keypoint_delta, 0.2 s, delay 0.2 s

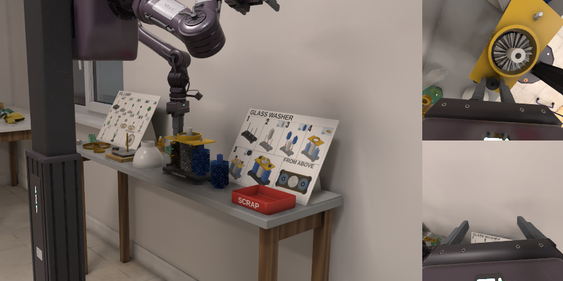R 153 -136 1574, 56 32 76, 81 -5 -58, 110. L -129 311 1871, -1 100 0, -41 0 -91, 29. Base. Camera 1221, 0 18 98, 100 -1 0

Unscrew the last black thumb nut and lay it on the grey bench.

R500500500500500500500500500 L501499500536501510465501490
